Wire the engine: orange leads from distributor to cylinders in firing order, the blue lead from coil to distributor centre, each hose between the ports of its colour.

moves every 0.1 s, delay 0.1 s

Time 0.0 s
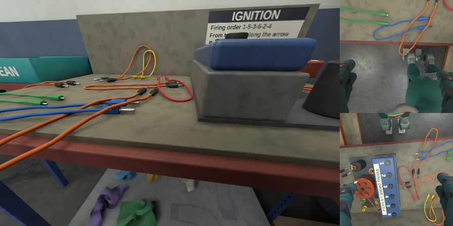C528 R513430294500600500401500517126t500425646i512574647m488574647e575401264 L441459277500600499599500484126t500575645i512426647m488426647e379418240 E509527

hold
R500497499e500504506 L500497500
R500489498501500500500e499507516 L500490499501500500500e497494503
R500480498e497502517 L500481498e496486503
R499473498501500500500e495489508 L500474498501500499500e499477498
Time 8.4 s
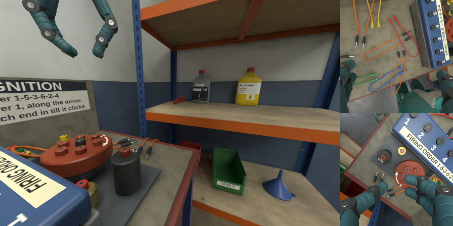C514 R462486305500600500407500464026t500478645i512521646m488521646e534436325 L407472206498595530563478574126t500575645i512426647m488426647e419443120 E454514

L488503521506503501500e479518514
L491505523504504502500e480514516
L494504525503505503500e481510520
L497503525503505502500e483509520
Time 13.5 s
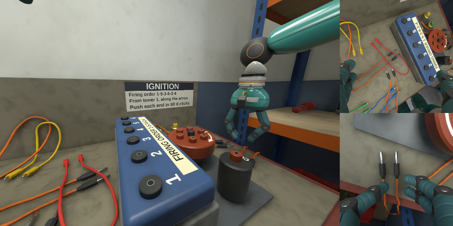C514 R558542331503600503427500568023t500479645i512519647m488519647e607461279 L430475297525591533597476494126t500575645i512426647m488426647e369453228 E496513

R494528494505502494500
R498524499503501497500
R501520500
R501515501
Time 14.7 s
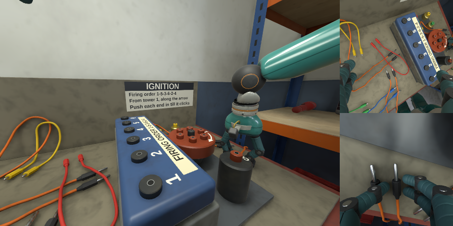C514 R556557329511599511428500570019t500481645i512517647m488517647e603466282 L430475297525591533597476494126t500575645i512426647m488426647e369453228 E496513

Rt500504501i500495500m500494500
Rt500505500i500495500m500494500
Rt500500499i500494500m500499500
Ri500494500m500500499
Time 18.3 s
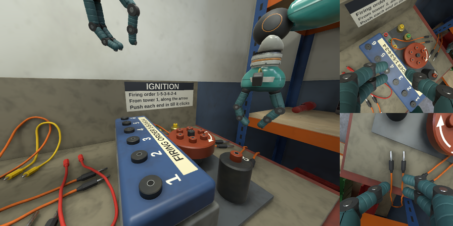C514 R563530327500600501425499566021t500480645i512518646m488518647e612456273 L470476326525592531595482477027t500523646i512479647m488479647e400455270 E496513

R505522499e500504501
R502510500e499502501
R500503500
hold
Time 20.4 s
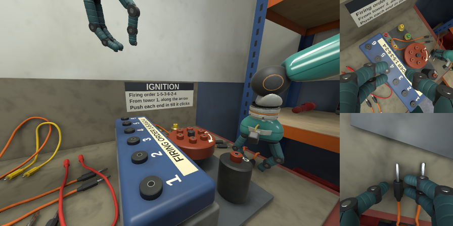C514 R563559323506599508428499569023t500480645i512520647m488520646e611467276 L470476326525592531595482477027t500523646i512478647m488478647e401455270 E496513

hold
R502503499t500505500i500495500m500495500
Rt500505500i500495500m500495500
Ri500495500m500495500
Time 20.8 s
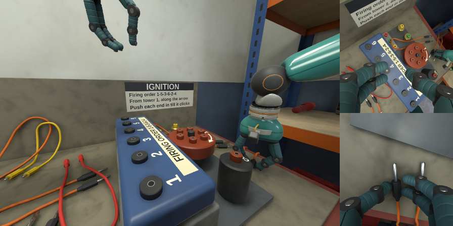C514 R563558323506600508428499569015t500484645i512518647m488515647e611467276 L470476326525592531595482477027t500523646i512478647m488478647e401455270 E496513

Rt500499500i500495500m500500499
Ri500495500m500500499
Ri500495500
Ri500495500
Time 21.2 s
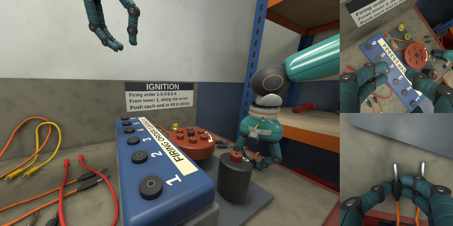C514 R563558323506599508428499569013t500484646i512514647m488514646e611467276 L470476326525592531595482477027t500523646i512478647m488478647e401455270 E496513

Ri500495500
Rt500504499i500498500m500498500
Rt500509497i500495498m500494498
Rt500514494i500491496m500491496
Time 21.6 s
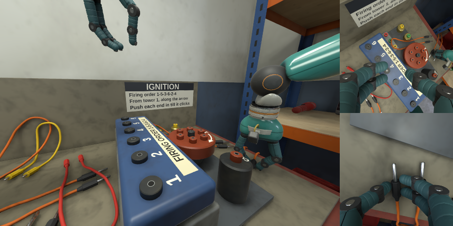C514 R563558323506599508428499569012t500484646i512513647m488514646e611467276 L470476326525592531595482477027t500523646i512478647m488478647e401455270 E496513

Rt500514494i500489495m500490496
Ri500489496
R501501499
hold
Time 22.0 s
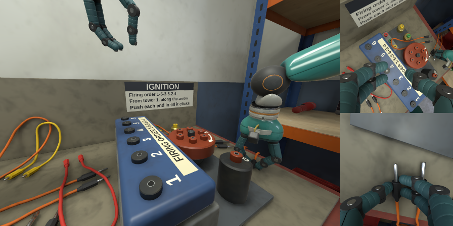C514 R564559323507599508428500569009t500486645i512512646m488513646e611467276 L470476326525592531595482477027t500523646i512478647m488478647e401455270 E496513

hold
hold
R501498499 L506500504500502500500
R501493499 L513500509500504501500
R500483500t500510496i500491497m500492497e500488498 L522501515500506501500
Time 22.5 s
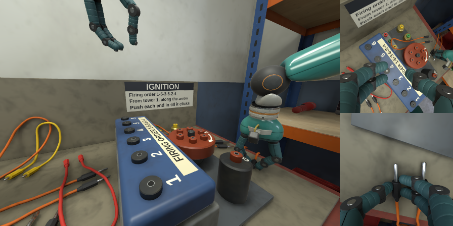C514 R564558323507599507428500569009t500486645i512512646m488513646e611467276 L471476327526592531595482476027t500523646i512478647m488478647e401455271 E496513

R499472501t500508497i500493497m500494498 L529501521501509501500
R497460502 L537502526501511501500
R493452502 L542502529501512502500
R489446504500499500500 L539502528501511502500
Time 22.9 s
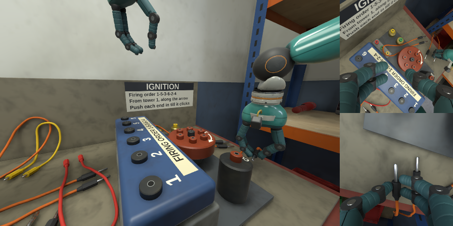C514 R563544323507599507428500569010t500486645i512512646m488513646e612458274 L485477337528592527591483462027t500523646i512478647m488478647e420454279 E496513

R485444505500496501500 L532501523501510501500
R478449506502484506500t500509496i500492497m500493497e498482496 L522501516501507500500
R473458508504472511500t500511496i500491497m500492497e502487494 L513501510501504500500
R472468508507466513500t500512495i500490497m500491497e505495494 L507501505
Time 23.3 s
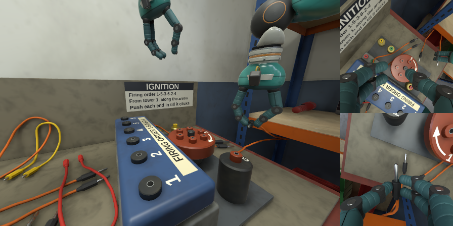C514 R555522325499600510418494557009t500486645i512512646m488513646e612451272 L497477346530592523585485450027t500523646i512478647m488478647e434453282 E496513

R473476509510465513500t500513494i500489496e507501494
R474484508512464512500e507507496 L500500500501500500500
R475486508514465512500m500491497e508507495
R476489508516466512500
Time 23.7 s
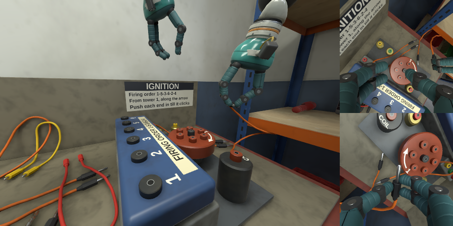C514 R544512329477596517404475513008t500487645i512512646m488512646e614452271 L499477346530592524585485449027t500523646i512478647m488478647e435452282 E496513

R476490508519466511500
R476492507521468510500
R476492507523469509500
R477493508525470509500
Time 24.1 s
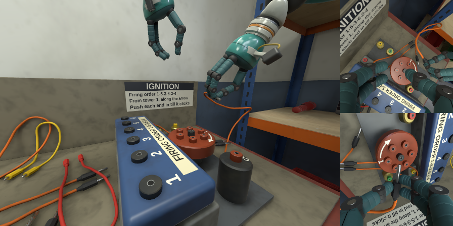C514 R531507333450583524419465453008t500487645i512512646m488512646e617458269 L499477346530592524585486449027t500523646i512478647m488478647e435452282 E496513

R477493508527472509500e504516500
R477494507529474508500e503517501
R476494507531476508500e501522503
R476495507532478507500e500527504
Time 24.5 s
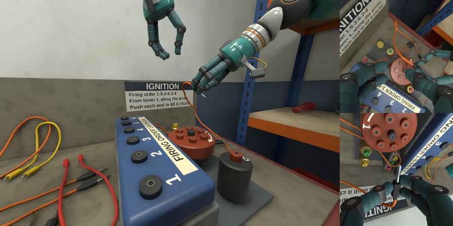C514 R522504336432567529446481418008t500487645i512512646m488512646e618463270 L499477346530592524585486449027t500523646i512478647m488478647e435452282 E496513

R476493508534479507500e498529505
R476494508535482507500
R477494508535485506500
R479494506532488505500
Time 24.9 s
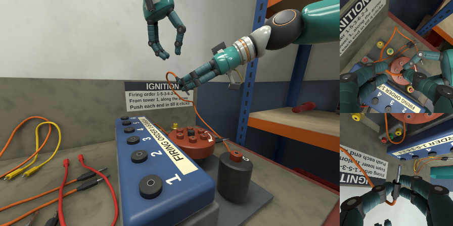C514 R511501339416544533474521406008t500487645i512512646m488512646e617476272 L499477346530592524585485449027t500523646i512478647m488478647e435452282 E496513

R483496505527491504500
R488497504520494503500
R492498503513496502500e492526501
R496499501507498502500
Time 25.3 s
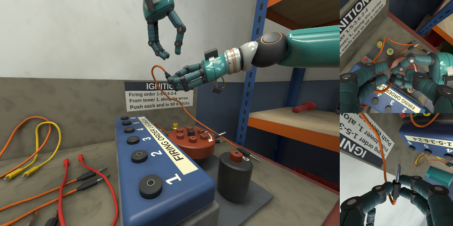C514 R504499342409526534485555418008t500487645i512512646m488512646e614491274 L499477346530592524585486449027t500523646i512478647m488478647e435452282 E496513

hold
hold
hold
hold
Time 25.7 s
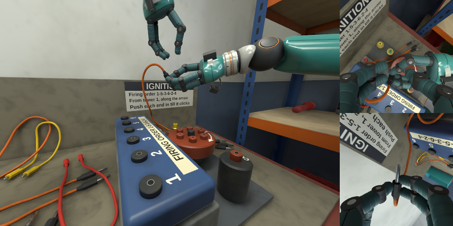C514 R503498342408522534485560421008t500487645i512511646m488512646e612495274 L499476346530592524585486449027t500523646i512478647m488478647e435452282 E496513

hold
Rt500512495m500490495
hold
L498504499499501499500
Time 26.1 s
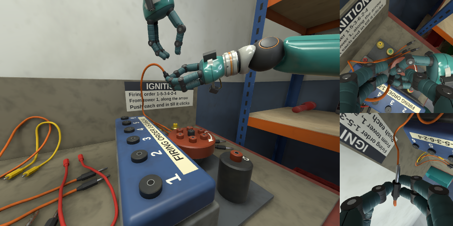C514 R503498342408522534485560421008t500487645i512511646m488512646e612495274 L499477346530592524585486449027t500523646i512478647m488478647e435452282 E496513

L495511496497502498500
L491519493496503497500
L489525490495505496500
L490527489494505496500
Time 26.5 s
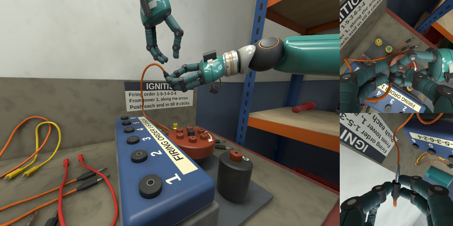C514 R503498342409522534485560421008t500486645i512511646m488511645e612495274 L497481345533592520583482448027t500523646i512478647m488478647e431456283 E496513

L493525491495504497500
L498520495497502498500
R500500500 L502516499
L503510501
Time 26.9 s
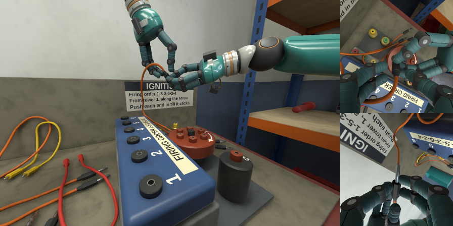C514 R503498342409522534485560421008t500486645i512511646m488511645e612495274 L494492341538592512579474444027t500523646i512478647m488478647e424464283 E496513

hold
L500500500
hold
Lt500499500i500501500m500501500
Lt500494500i500505500m500505500
L501499500
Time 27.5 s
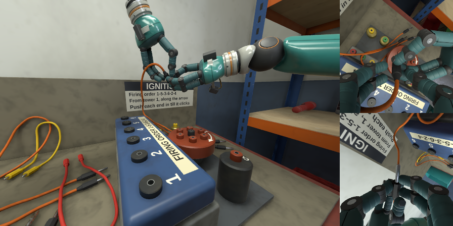C514 R503498342409522534485560421008t500486645i512511646m488511645e612495274 L495494341539592512579474444027t500523646i512478647m488478647e424465283 E496513

Lt500494500i500505500m500505500
Lt500494500i500505500m500505500
Lt500494500i500505500m500505500
Lt500499500i500505500m500505500
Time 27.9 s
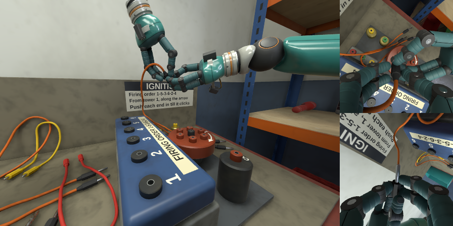C514 R503498342409522534485560421008t500486645i512511646m488511645e612495274 L495494341538592512579474444015t500516646i512484647m488484647e425465283 E496513

Li500505500m500505500
Lt500501499i500500499m500505500
Li500499499m500505500
Rt500508497i500494498m500494498 Lm500505500
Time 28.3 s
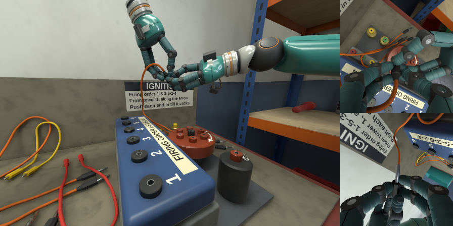C514 R503498342409522534485560421008t500486645i512511646m488511645e612495274 L495494341538592512579474445011t500516646i512487647m488489647e425465283 E496513

Lm500505500
Lm500506500
Lt500495498i500503499m500504498
Lt500492498i500505499m500506497
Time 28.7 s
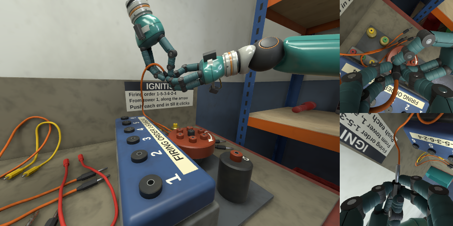C514 R503498342409522534485560421008t500486645i512511646m488511646e612495274 L495494341538592512579474444010t500517646i512486646m488492648e425465283 E496513

Lt500499500i500504501m500502499
Li500498501
Lt500490496i500506498m500510496
Lt500480491i500514494m500518492
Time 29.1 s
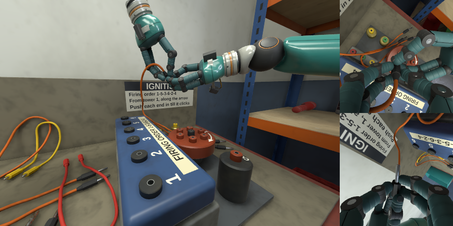C514 R503498342409522534485560421008t500486645i512511646m488511646e612495274 L495494341538592512579474444008t500516646i512487647m488492648e425465283 E496513

Lt500474486i500519491m500523488
Lt500476487
Rt500510496i500493498 Lm500521489
Rt500512495i500492497m500492497 Lt500484492i500512495m500513493
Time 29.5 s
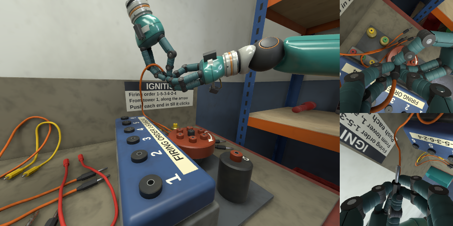C514 R503498342408522534485560421008t500486645i512511646m488511646e612495274 L495494341538592512579474444003t500512644i512489646m488495647e425465283 E496513

Rt500513494i500491496m500491496 Lt500497498i500501499m500498498
Lt500507501i500494501m500488500
Lt500508502i500493501m500487500
Lt500509502i500493501m500487500
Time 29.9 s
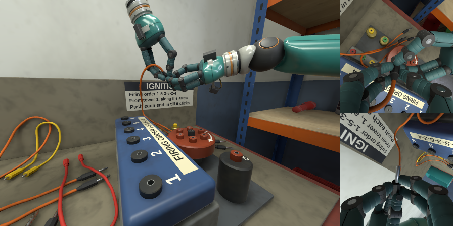C514 R503498342408522534485560421007t500487645i512511646m488511645e612495274 L495494341539591512579474444007t500513644i512486646m488491646e425465283 E496513

Rt500512495i500490496m500492497 Lt500507501i500495500m500490500
Rt500509497i500491497m500495499
Lt500501500i500500499m500498500
Rt500510496i500490497m500494498 Lt500498500i500501500m500502500
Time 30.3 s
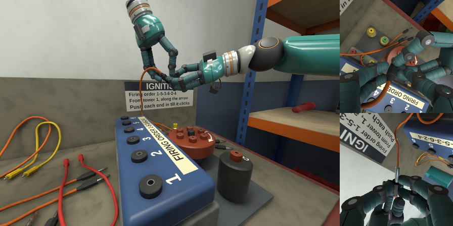C514 R503498342408522534485560421004t500489644i512510646m488509645e612495274 L495494341539591512579474444025t500522646i512480647m488478647e425465283 E496513

Rt500511495i500489496m500493497 Lm500504500
Li500501500
Lm500504500
hold
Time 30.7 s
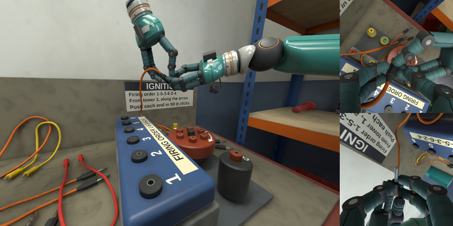C514 R503498342408522534485560421003t500489645i512510646m488509645e612495274 L495494341538592512579474444023t500520646i512481647m488479647e425465283 E496513

Lm500504499
L501500501
L502500502m500504499
hold
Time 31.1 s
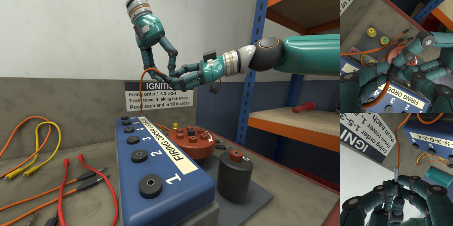C514 R503498342408522534485560421003t500489645i512510646m488509645e612495274 L495494341538592512579474444022t500520646i512481646m488480647e425465283 E496513

Lm500504499
hold
Lm500504499
Lt500495499i500504500m500502499
Lt500494500i500505500m500501500
Lt500497500
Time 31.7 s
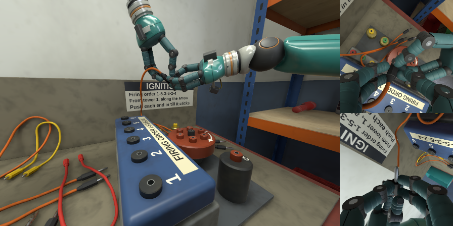C514 R503498342409522534485560421003t500489645i512510646m488509645e612495274 L495494342538592512579474444021t500520646i512482646m488481647e425465283 E496513

Lt500501500i500505500m500501500
Li500505500
Li500505500
Lt500496499i500502499m500503499
Lt500488496i500507497m500509497
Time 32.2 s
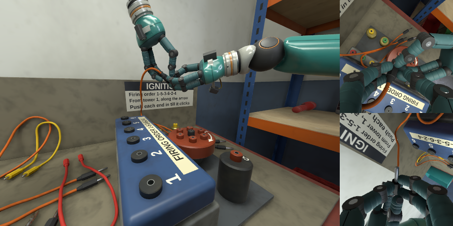C514 R503498342409522534485560421003t500489644i512510646m488509645e612495274 L495494342538592512579474445018t500519646i512487647m488480647e425465283 E496513

Lt500480491i500514493m500516494
Lt500476488i500519491m500521492
Lt500480490i500518491m500519492
Rt500503499i500491496m500495498 Li500515494m500518493
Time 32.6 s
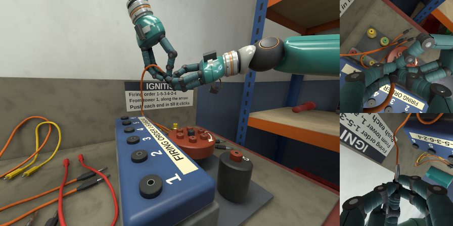C514 R503498342409522534485560421002t500491643i512510646m488510646e612495274 L495494342538591512579474445004t500509643i512492644m488485645e425465283 E496513

Rt500499501i500494497m500497498 L501500500500501500500m500519493
Li500514494
Rm500496498 L501500499t500482491m500518493
Li500514494m500519492
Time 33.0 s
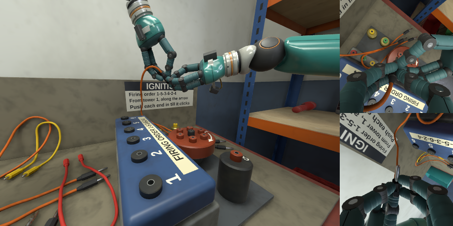C514 R503498342409522534485560421003t500490644i512510646m488511646e612495273 L495494342538592512579474445001t500508642i512494644m488484646e425465283 E496513

Ri500495498 Lt500483491
hold
Rt500501500
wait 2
Ri500497499m500498499
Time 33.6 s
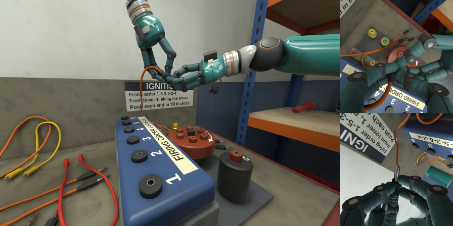C514 R503498342408522534485560421003t500490644i512510646m488510646e613495273 L495494342538591512579474444001t500507642i512494645m488483647e425465283 E496513

Rt500499500i500499500m500499500
Rt500498500i500502500m500502500
Rt500496500i500503500m500503500
Rt500495501i500504500m500504500
Rt500489502i500509500m500507500 Lt500483491i500513493m500522491
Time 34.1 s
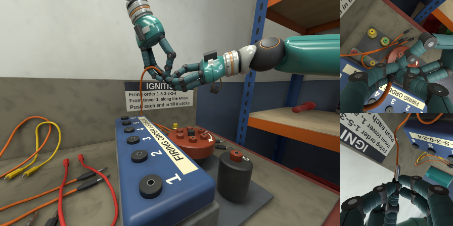C514 R503498342408522534485560421005t500490642i512512646m488513646e613495273 L495494342538592512579474444000t500506642i512496644m488483647e425465283 E496513

Rt500486503m500507500
Rt500483503
Rt500483504
Rt500483505m500502501
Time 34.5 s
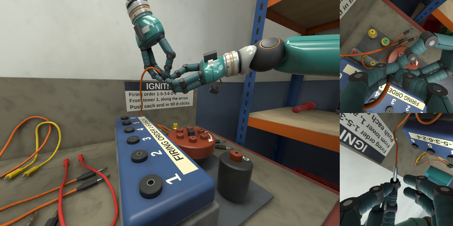C514 R503499341408522534485560421018t500484642i512520646m488519646e613495273 L495494342538591512579474445000t500505642i512496644m488482647e425465283 E496513

Rt500484505i500501501
Rt500485504
Rt500500501 L500501500t500489494i500506497m500519492
Rt500508499 Lt500495498i500501500m500514495
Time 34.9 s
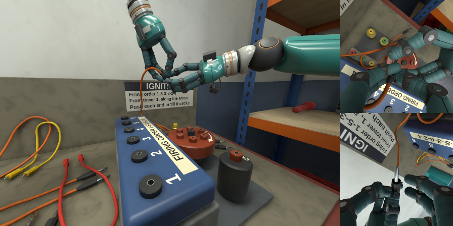C514 R503498342408522534485560421036t500468647i512521647m488521647e612495274 L495494342539591512579474444000t500505642i512499643m488482647e425465283 E496513

Rt500510499 Lt500496499i500500501m500513496
hold
Rt500504499 Lt500493497i500502499
R499500500498500497500 Lt500489494i500505497m500516494
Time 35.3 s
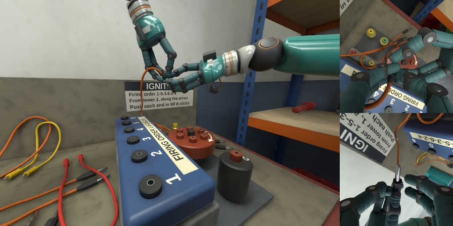C514 R503498342408522534485560421028t500476647i512521647m488521647e612495274 L495494342539591512579474444000t500507643i512498644m488482648e425465283 E496513

R498500500494499493500t500503499 Lt500488494i500506497m500517494
R498499501491497490500t500503499 Lt500487493m500518493
R497500501490497489500t500503499 Lt500488494i500506497
R497499501490498489500t500503499
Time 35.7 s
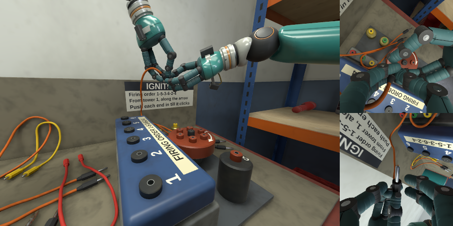C514 R502498342411534529493553416027t500477646i512521647m488521647e611489276 L495494342539592512579474444000t500506643i512499643m488482648e425465283 E496513

R497499501490498488500t500503499
R497499501490497489500t500502499
R497499501490497489500
R497500501491497489500
